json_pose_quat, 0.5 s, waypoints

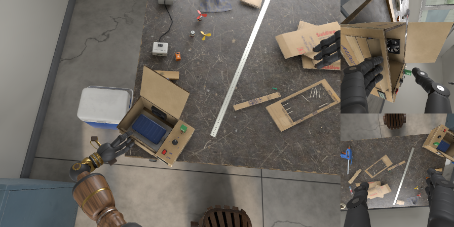R 666 4 656, 0 0 -100, 0 100 0, 126, tips 0 -75 145, 23 74 147, 0 74 147, -23 74 147. L 516 605 174, 69 -66 -31, 22 -21 95, 66, tips 0 43 145, 23 -39 146, 0 -40 147, -23 -40 147. Camera 348 412 1117, 30 2 -95, 9 -100 0
{"right": {"position": [0.666, 0.004, 0.656], "rotation": [0.000, 0.000, -1.000, 0.000], "gripper": 0.126, "thumb": [0.000, -0.075, 0.145], "index": [0.023, 0.074, 0.147], "middle": [0.000, 0.074, 0.147], "ring": [-0.023, 0.074, 0.147]}, "left": {"position": [0.516, 0.605, 0.174], "rotation": [0.541, 0.744, 0.317, 0.233], "gripper": 0.066, "thumb": [0.000, 0.043, 0.145], "index": [0.023, -0.039, 0.146], "middle": [0.000, -0.040, 0.147], "ring": [-0.023, -0.040, 0.147]}}

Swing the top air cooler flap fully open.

{"left": {"position": [0.504, 0.611, 0.171], "rotation": [0.509, 0.765, 0.326, 0.220], "thumb": [0.000, 0.044, 0.145], "index": [0.023, -0.042, 0.147]}}
